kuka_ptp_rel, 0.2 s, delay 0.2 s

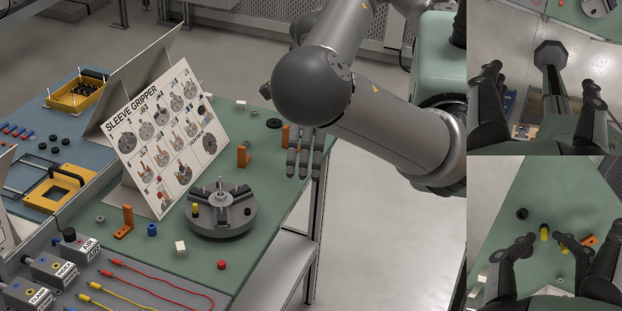R joints 89 73 -125 80 -54 5 -21, 429 -579 43, -1 0 -100, -50 87 0, 27, tips 0 -23 145, 23 102 129, 0 21 147, -23 102 129. L joints 134 38 -87 140 -80 45 -73, 311 129 439, 0 0 -100, 0 -100 0, 126, tips 0 76 145, 23 -74 147, 0 -74 147, -23 -74 147. Torso joints 872. Base. Camera 212 1094 1119, 20 -78 -59, -97 -24 -1

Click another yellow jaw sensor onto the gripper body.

R: PTP_REL {A1 -0.16, A2 -0.09, A3 0.06, A4 -0.13, A5 -0.03, A6 0.13, A7 0.43}
R: GRIP(16.1)
R: SET_thumb({thumb_x 0.0, thumb_y 0.9, thumb_z 0.0})
R: SET_middle({middle_x 0.0, middle_y -1.6, middle_z 0.0})
